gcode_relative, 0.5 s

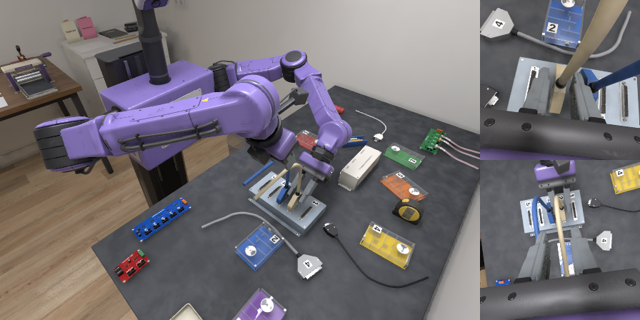R 558 -53 301, 3 53 -85, 100 -6 0, 30. L 566 54 86, -5 -72 -69, -100 6 1, 30. Base. Camera 768 -433 681, -49 56 -67, 76 65 -1

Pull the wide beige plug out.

T1 G91 G1 X0.7 Y0.9 Z-1.4
T2 G91 G1 X0.2 Y-2.7 Z3.9 A-0.2 B-0.4 C0.0 S0.0
